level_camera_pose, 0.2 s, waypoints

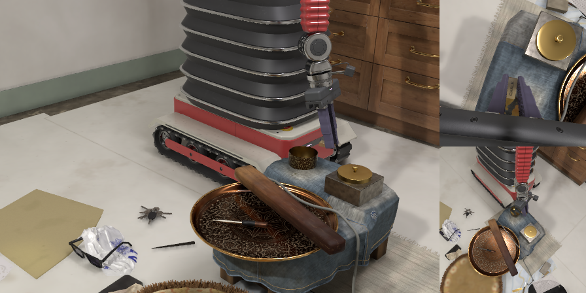R 315 668 1465, 23 96 -14, -55 0 -84, 18. Camera 981, 0 42 91, 100 0 0
R579667616523596486445500416018

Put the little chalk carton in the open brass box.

R571668621521597485442500419016
